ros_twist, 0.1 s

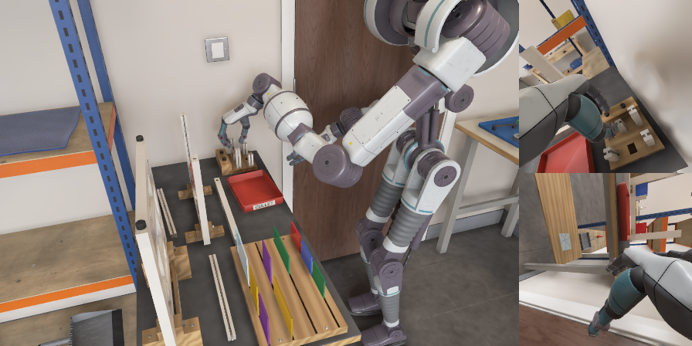R 299 -269 -20, 37 -63 -69, 86 52 -1, 119, tips 21 -14 152, 30 130 154, 6 130 154. L 588 -237 94, 7 -5 -100, -99 -15 -6, 33, tips 30 -31 153, 30 -84 155, 6 -84 154. Base. Camera 643 1110 774, -9 -85 -53, -99 13 -4

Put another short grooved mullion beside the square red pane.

right_twist: {linear: {x: 0.000, y: 0.000, z: 0.000}, angular: {x: 0.00, y: 0.00, z: 0.00}}
right_gripper: {position: 0.119}
right_thumb: {thumb_x: 0.000, thumb_y: 0.000, thumb_z: 0.000}
right_index: {index_x: 0.000, index_y: 0.000, index_z: 0.000}
right_middle: {middle_x: 0.000, middle_y: 0.000, middle_z: 0.000}
left_twist: {linear: {x: 0.002, y: -0.007, z: -0.064}, angular: {x: 0.00, y: 0.00, z: 0.00}}
left_gripper: {position: 0.033}
left_thumb: {thumb_x: 0.000, thumb_y: 0.000, thumb_z: 0.000}
left_index: {index_x: 0.000, index_y: 0.000, index_z: 0.000}
left_middle: {middle_x: 0.000, middle_y: 0.000, middle_z: 0.000}
cmd_vel: {linear: {x: 0.000, y: 0.000}, angular: {z: 0.00}}
